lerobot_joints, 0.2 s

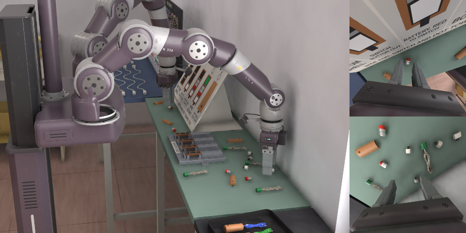R joints 3 47 39 45 -1 47 27, 573 -218 33, 3 -1 -100, 50 87 0, 64. L joints 37 42 15 105 5 17 103, 374 414 33, 4 0 -100, -57 -82 -2, 26. Torso joints 702. Base. Camera 34 -1517 722, 17 92 -36, 98 -18 0
{"right_j1.pos": 3.1, "right_j2.pos": 47.4, "right_j3.pos": 38.8, "right_j4.pos": 44.6, "right_j5.pos": -0.8, "right_j6.pos": 47.4, "right_j7.pos": 27.2, "right_grip.pos": 68, "left_j1.pos": 36.6, "left_j2.pos": 41.7, "left_j3.pos": 14.8, "left_j4.pos": 104.6, "left_j5.pos": 5.1, "left_j6.pos": 17.2, "left_j7.pos": 103.5, "left_grip.pos": 27, "t1.pos": 701.7, "forward.pos": 0.0, "left.pos": 0.0, "turn_left.pos": 0.0}

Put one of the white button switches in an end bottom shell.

{"right_j1.pos": 3.0, "right_j2.pos": 46.6, "right_j3.pos": 39.6, "right_j4.pos": 45.2, "right_j5.pos": -1.3, "right_j6.pos": 45.9, "right_j7.pos": 24.4, "right_grip.pos": 68, "left_j1.pos": 36.6, "left_j2.pos": 41.7, "left_j3.pos": 14.8, "left_j4.pos": 104.7, "left_j5.pos": 5.2, "left_j6.pos": 17.2, "left_j7.pos": 103.5, "left_grip.pos": 27, "t1.pos": 701.7, "forward.pos": -0.1, "left.pos": 0.0, "turn_left.pos": 0.0}
